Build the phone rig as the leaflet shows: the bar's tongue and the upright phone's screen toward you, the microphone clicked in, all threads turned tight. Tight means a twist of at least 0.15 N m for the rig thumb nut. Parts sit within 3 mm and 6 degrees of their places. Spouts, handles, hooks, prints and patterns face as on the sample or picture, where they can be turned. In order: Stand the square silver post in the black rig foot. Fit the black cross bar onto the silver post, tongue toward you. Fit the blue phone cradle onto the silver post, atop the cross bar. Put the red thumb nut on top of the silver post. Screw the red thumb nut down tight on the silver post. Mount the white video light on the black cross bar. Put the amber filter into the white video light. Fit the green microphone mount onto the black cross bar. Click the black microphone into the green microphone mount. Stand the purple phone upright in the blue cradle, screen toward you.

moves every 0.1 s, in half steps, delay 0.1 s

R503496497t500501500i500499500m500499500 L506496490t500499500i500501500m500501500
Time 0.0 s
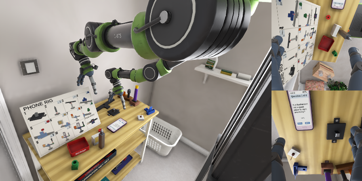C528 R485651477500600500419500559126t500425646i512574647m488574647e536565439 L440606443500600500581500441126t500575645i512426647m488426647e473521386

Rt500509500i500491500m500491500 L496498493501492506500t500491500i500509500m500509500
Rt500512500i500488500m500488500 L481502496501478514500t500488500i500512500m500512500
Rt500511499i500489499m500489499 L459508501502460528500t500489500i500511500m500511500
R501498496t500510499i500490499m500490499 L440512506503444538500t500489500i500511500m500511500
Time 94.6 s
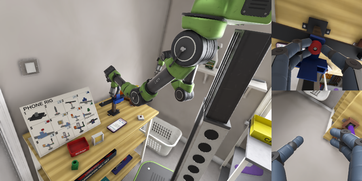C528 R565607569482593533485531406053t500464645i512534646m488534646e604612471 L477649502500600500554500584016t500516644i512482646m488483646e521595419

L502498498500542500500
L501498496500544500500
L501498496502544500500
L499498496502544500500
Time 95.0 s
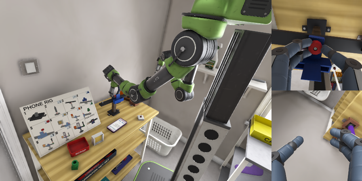C528 R565607569482593533485531406053t500464645i512534646m488534646e604612471 L477649502500600499569501573015t500516644i512483646m488484646e520593421

L499498496502544500500
L500498498500544500500m500521491
L500498498500546500500
L498498498500546500500
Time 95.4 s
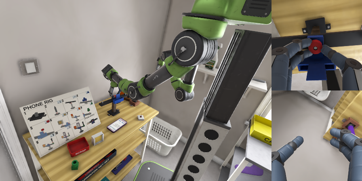C528 R565607569482593533485531406053t500464645i512534646m488534646e604612471 L478649501500600500584500554015t500516644i512482646m488486646e517589425

L498498498500546500500
L498498498502546500500i500528487m500518492
L500498498500538500500i500530486m500514493
L502498500500528500500
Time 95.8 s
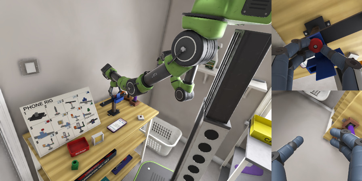C528 R565607569482593533485531406053t500464645i512534646m488534646e604612471 L477649501500600500595500533012t500515644i512481647m488491645e514585428

L502498500500520500500m500512494
L500498500500518500500
L500498500500516500500
L500498500500518500500i500531485m500510495
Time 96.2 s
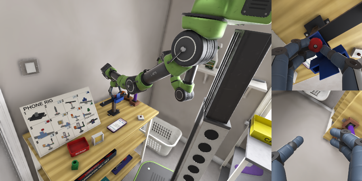C528 R565607569482593533485531406053t500464645i512534646m488534646e604612471 L477649501500600500597500523011t500515644i512480647m488492644e514584429

L500498500502524500500
L500498502502532500500
L500498502502528500500i500532485m500508497
hold
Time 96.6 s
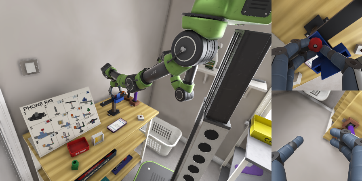C528 R565607569482593533485531406053t500464645i512534646m488534646e604612471 L477649501500600500599500510011t500515644i512479647m488493643e513581432

L500496500500510500500
hold
Li500533484m500505497
hold
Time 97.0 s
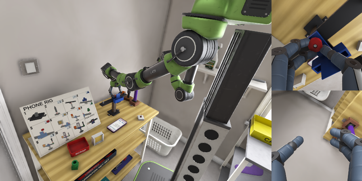C528 R565607569482593533485531406053t500464645i512534646m488534646e604612471 L477649501500600500600500505011t500515644i512479647m488494644e512580432

R499500494 Lt500479490i500526489m500504498
R487506478495498497500 L500498500500502500500t500493497i500509497m500502499
R469512456488494494500 L500498498500500500500t500501500i500499500m500499500
R449522428483490489500 Lt500502500i500499500m500498500
R431528407479488488500 L500494498t500503500i500498500m500497500
